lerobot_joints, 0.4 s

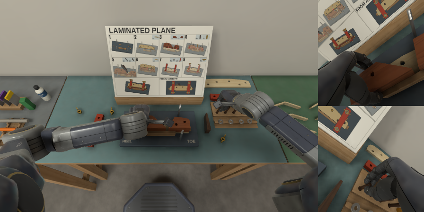R joints 79 57 -105 105 30 -53 40, 480 -281 66, 4 0 -100, 100 0 4, 3, tips 15 37 125, 24 55 126, 7 56 126, -10 40 66, -21 39 59. L joints 38 48 -107 112 9 -88 79, 403 59 66, -1 2 -100, -100 -1 1, 60, tips 16 -9 125, 24 -84 125, 7 -84 126, -10 -43 56, -22 -42 51. Torso joints 679. Base. Head 0 57. Camera 103 -1 666, 54 0 -84, 0 -100 0
{"right_j1.pos": 79.3, "right_j2.pos": 57.4, "right_j3.pos": -105.3, "right_j4.pos": 104.6, "right_j5.pos": 30.4, "right_j6.pos": -53.2, "right_j7.pos": 40.4, "right_grip.pos": 3, "right_thumb_x.pos": 15.1, "right_thumb_y.pos": 37.4, "right_thumb_z.pos": 125.1, "right_index_x.pos": 24.0, "right_index_y.pos": 55.0, "right_index_z.pos": 126.3, "right_middle_x.pos": 6.6, "right_middle_y.pos": 56.2, "right_middle_z.pos": 125.7, "right_ring_x.pos": -9.6, "right_ring_y.pos": 40.0, "right_ring_z.pos": 65.9, "right_little_x.pos": -21.4, "right_little_y.pos": 38.8, "right_little_z.pos": 59.3, "left_j1.pos": 38.3, "left_j2.pos": 48.1, "left_j3.pos": -106.5, "left_j4.pos": 112.4, "left_j5.pos": 9.3, "left_j6.pos": -87.5, "left_j7.pos": 79.2, "left_grip.pos": 62, "left_thumb_x.pos": 15.6, "left_thumb_y.pos": -8.9, "left_thumb_z.pos": 124.5, "left_index_x.pos": 23.8, "left_index_y.pos": -83.9, "left_index_z.pos": 125.4, "left_middle_x.pos": 6.6, "left_middle_y.pos": -83.9, "left_middle_z.pos": 125.5, "left_ring_x.pos": -10.2, "left_ring_y.pos": -43.4, "left_ring_z.pos": 55.8, "left_little_x.pos": -21.8, "left_little_y.pos": -41.8, "left_little_z.pos": 51.2, "t1.pos": 678.8, "forward.pos": 0.0, "left.pos": 0.0, "turn_left.pos": 0.0, "pan.pos": 0.1, "tilt.pos": 57.3}

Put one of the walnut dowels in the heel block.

{"right_j1.pos": 79.4, "right_j2.pos": 57.5, "right_j3.pos": -105.2, "right_j4.pos": 104.7, "right_j5.pos": 30.5, "right_j6.pos": -53.2, "right_j7.pos": 40.4, "right_grip.pos": 0, "right_thumb_x.pos": 16.1, "right_thumb_y.pos": 45.6, "right_thumb_z.pos": 121.8, "right_index_x.pos": 22.8, "right_index_y.pos": 50.8, "right_index_z.pos": 124.2, "right_middle_x.pos": 6.1, "right_middle_y.pos": 53.3, "right_middle_z.pos": 123.4, "right_ring_x.pos": -9.6, "right_ring_y.pos": 40.0, "right_ring_z.pos": 62.9, "right_little_x.pos": -20.4, "right_little_y.pos": 38.8, "right_little_z.pos": 56.3, "left_j1.pos": 37.6, "left_j2.pos": 53.2, "left_j3.pos": -97.6, "left_j4.pos": 119.8, "left_j5.pos": 17.5, "left_j6.pos": -95.3, "left_j7.pos": 75.7, "left_grip.pos": 71, "left_thumb_x.pos": 15.1, "left_thumb_y.pos": -5.5, "left_thumb_z.pos": 124.5, "left_index_x.pos": 23.8, "left_index_y.pos": -88.5, "left_index_z.pos": 125.4, "left_middle_x.pos": 6.5, "left_middle_y.pos": -88.5, "left_middle_z.pos": 125.5, "left_ring_x.pos": -10.1, "left_ring_y.pos": -40.5, "left_ring_z.pos": 64.2, "left_little_x.pos": -21.5, "left_little_y.pos": -39.9, "left_little_z.pos": 57.0, "t1.pos": 679.3, "forward.pos": 0.1, "left.pos": 0.0, "turn_left.pos": 0.0, "pan.pos": 0.1, "tilt.pos": 57.2}
